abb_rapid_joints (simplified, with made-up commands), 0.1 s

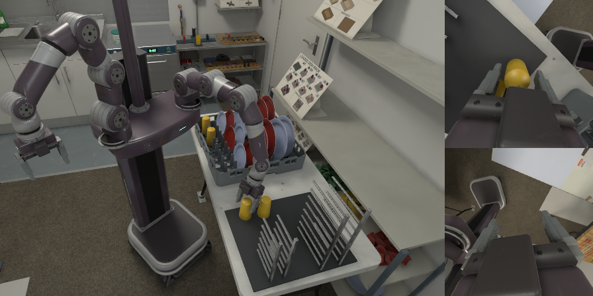R joints 76 -12 21 118 0 54 -76, 126 -445 445, 0 -1 -100, 0 -100 1, 94. L joints 0 71 7 83 -136 -26 48, 494 122 84, -1 -31 -95, -100 2 0, 72. Torso joints 808. Base. Camera 955 -538 1083, -52 56 -65, 72 70 3
T_ROB_R: MoveAbsJ [75.7,-12.4,20.5,117.6,-0.1,53.9,-75.6], v10, fine, tool0;
T_ROB_R: g_MoveTo 94.0;
T_ROB_L: MoveAbsJ [0.2,71.0,7.2,82.7,-136.3,-26.2,48.1], v10, fine, tool0;
T_ROB_L: g_MoveTo 72.0;
Set_torso [808.0];
Set_base [0.0,0.0,0.0];

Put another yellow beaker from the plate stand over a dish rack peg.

T_ROB_R: MoveAbsJ [75.6,-12.4,20.5,117.6,-0.1,53.9,-75.5], v10, fine, tool0;
T_ROB_L: MoveAbsJ [0.2,70.9,7.2,82.7,-135.8,-26.1,48.0], v10, fine, tool0;
T_ROB_L: g_MoveTo 32.0;
Set_base [0.0,-0.1,0.0];
